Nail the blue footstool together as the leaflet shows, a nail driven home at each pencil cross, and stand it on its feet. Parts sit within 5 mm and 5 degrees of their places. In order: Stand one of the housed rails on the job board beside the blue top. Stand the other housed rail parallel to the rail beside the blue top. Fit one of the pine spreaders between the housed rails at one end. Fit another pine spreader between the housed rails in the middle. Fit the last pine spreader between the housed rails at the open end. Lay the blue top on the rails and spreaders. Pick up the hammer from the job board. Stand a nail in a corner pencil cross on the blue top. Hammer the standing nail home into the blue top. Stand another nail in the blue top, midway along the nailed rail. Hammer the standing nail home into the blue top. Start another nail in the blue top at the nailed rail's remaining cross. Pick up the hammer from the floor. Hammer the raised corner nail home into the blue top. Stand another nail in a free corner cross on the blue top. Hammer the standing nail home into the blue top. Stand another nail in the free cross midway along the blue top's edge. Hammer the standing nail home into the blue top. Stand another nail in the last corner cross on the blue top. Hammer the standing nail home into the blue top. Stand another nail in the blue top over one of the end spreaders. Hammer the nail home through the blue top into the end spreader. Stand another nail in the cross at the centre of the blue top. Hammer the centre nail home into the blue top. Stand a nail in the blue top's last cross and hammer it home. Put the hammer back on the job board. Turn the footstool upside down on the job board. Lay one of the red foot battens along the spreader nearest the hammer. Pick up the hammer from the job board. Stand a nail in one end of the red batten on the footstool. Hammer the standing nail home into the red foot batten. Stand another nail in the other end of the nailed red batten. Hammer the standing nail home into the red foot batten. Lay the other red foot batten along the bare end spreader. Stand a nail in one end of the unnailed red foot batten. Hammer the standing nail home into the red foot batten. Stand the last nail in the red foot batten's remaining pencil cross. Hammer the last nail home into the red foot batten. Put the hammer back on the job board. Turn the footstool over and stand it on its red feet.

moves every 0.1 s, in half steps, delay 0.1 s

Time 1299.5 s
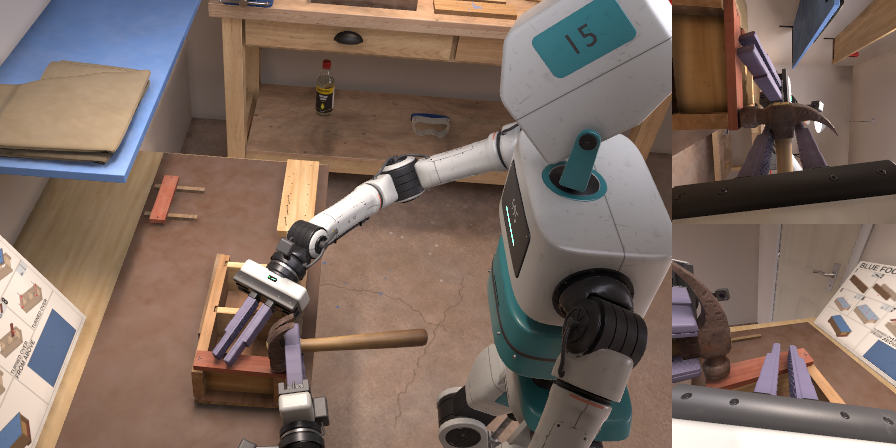C542 R467755443449533421416500554014e551739553 L498742448490493599487401491032e577750366

L507332477537500543500e491506511
L508442491511502513490
L493634517474500464490
L483728526453500439490
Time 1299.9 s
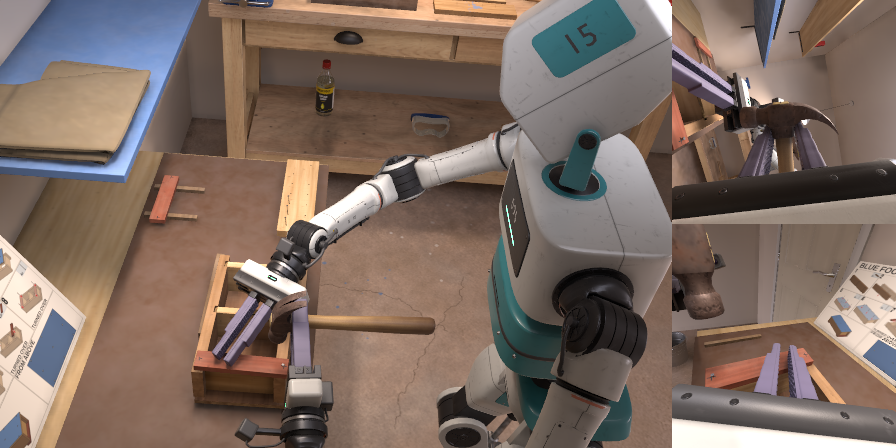C542 R467755443449533421416500554014e551739553 L498734447490486599495401485031e577751366

L497548505492500488500e503498495
L508356479526498542500e496500501
L507332477537500543500e490506509
L508442491511502513500
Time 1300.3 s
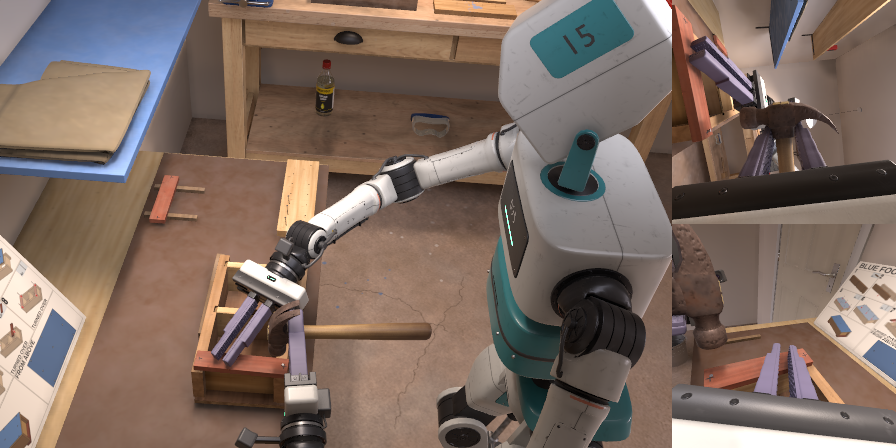C542 R467755443449533421416500554014e551739553 L498722446492477597505403478031e576751367

L493632517475500466500
L483728526454498441500
L497548503492500488500e505498496
L509356481527498540500e494498502
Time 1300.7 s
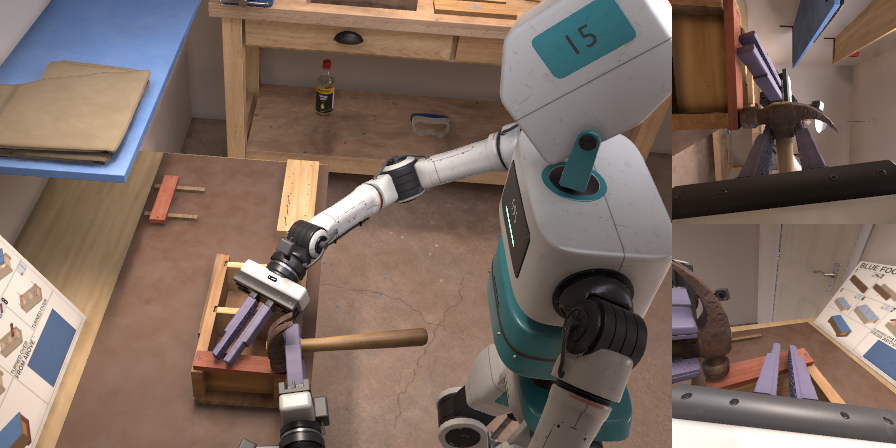C542 R468755443449533421416500554014e551739553 L498742448490493599488401492031e578750366

L508330479537500543500
L508442493511502515500
L492632515475500466500
L483730526453500439500e507492487
